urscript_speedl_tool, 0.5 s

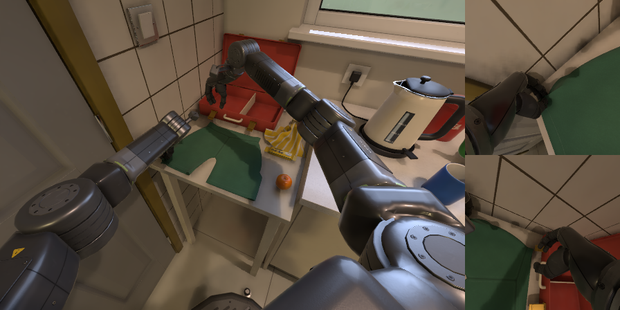R -51 385 645, 0 100 0, -74 0 67, 32, tips 15 24 124, 24 70 125, 6 70 126, -10 40 66, -21 39 60. L -234 523 489, 0 100 0, 85 0 -53, 0, tips 17 -45 120, 23 -60 124, 6 -60 123, -10 -41 59, -21 -40 53. Base. Head -30 44. Camera 1377, 2 72 69, 100 -2 0

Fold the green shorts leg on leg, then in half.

speedl(in_tool([0.000, 0.000, 0.000, 0.00, 0.00, 0.00]), a=5) # right
rq_move(171) # right
set_thumb([0.000, 0.000, 0.000]) # right
set_index([0.000, 0.000, 0.000]) # right
set_middle([0.000, 0.000, 0.000]) # right
set_ring([0.000, 0.000, 0.000]) # right
set_little([0.000, 0.000, 0.000]) # right
speedl(in_tool([-0.002, 0.008, 0.001, 0.00, 0.00, 0.00]), a=5) # left
rq_move(255) # left
set_thumb([0.004, -0.038, -0.020]) # left
set_index([-0.001, 0.022, -0.007]) # left
set_middle([-0.002, 0.021, -0.009]) # left
set_ring([-0.002, -0.004, -0.004]) # left
set_little([-0.001, -0.002, -0.002]) # left
set_base([0.000, 0.000, 0.000])
set_head([0.00, 0.00])
